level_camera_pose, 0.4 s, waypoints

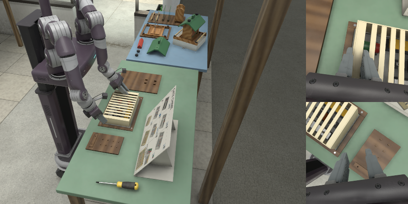R -224 929 908, 35 91 24, 57 0 -82, 38. L -126 1020 1237, 61 79 -11, -18 0 -98, 21. Base. Camera 1074, 3 66 75, 100 -5 0
R444732477535591524557500418038 L468755559561579489482500402021 B500500500

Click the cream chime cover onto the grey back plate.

L468754559561578489482500402020
